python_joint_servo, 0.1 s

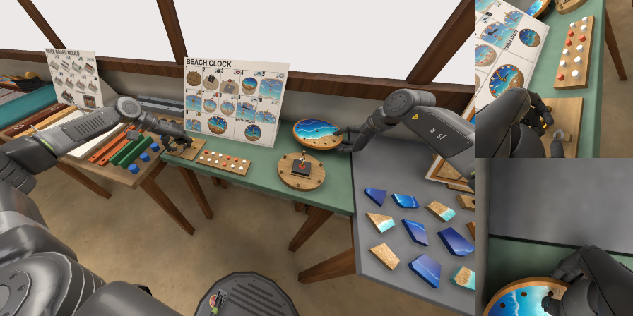R joints 92 23 -78 50 -89 74 -36, 717 -126 820, 42 74 -52, -25 -46 -85, 9, tips 16 34 124, 22 58 125, 4 58 125, -13 59 121, -27 66 109. L joints 88 81 -85 88 118 -60 -56, 483 439 801, 0 0 -100, -61 79 0, 12, tips 17 -27 106, 18 -66 108, 6 -43 74, -10 -40 66, -21 -39 59. Torso joints 175. Base. Camera 159 34 1252, 59 29 -75, 37 -93 -6
right.servo_j([1.604, 0.402, -1.361, 0.881, -1.558, 1.291, -0.621])
right.gripper.move(0.009)
right.move_thumb(0.016, 0.034, 0.124)
right.move_index(0.022, 0.058, 0.125)
right.move_middle(0.004, 0.058, 0.125)
right.move_ring(-0.013, 0.059, 0.121)
right.move_little(-0.027, 0.066, 0.109)
left.servo_j([1.536, 1.416, -1.475, 1.529, 2.068, -1.040, -0.977])
left.gripper.move(0.012)
left.move_thumb(0.017, -0.027, 0.106)
left.move_index(0.018, -0.066, 0.108)
left.move_middle(0.006, -0.043, 0.074)
left.move_ring(-0.010, -0.040, 0.066)
left.move_little(-0.021, -0.039, 0.059)
torso.move(0.175)
base.move(0.000, 0.000, 0.000)

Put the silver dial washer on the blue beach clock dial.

right.servo_j([1.607, 0.396, -1.365, 0.871, -1.559, 1.302, -0.621])
right.gripper.move(0.000)
right.move_thumb(0.019, 0.067, 0.109)
right.move_index(0.020, 0.042, 0.119)
right.move_middle(0.005, 0.050, 0.121)
right.move_ring(-0.012, 0.055, 0.120)
right.move_little(-0.027, 0.065, 0.109)
left.servo_j([1.514, 1.412, -1.481, 1.525, 2.073, -1.014, -0.993])
left.move_little(-0.021, -0.039, 0.060)
